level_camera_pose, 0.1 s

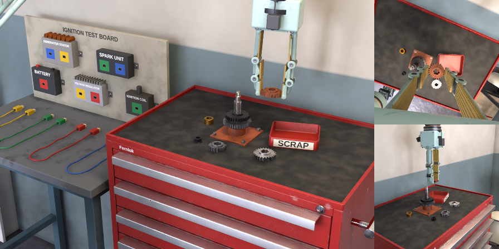R 221 542 1430, -2 100 0, 94 2 -33, 55. Camera 693, 0 41 91, 100 1 0
R555635608498600500594502467055

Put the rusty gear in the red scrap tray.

R565643605500600500596500471046
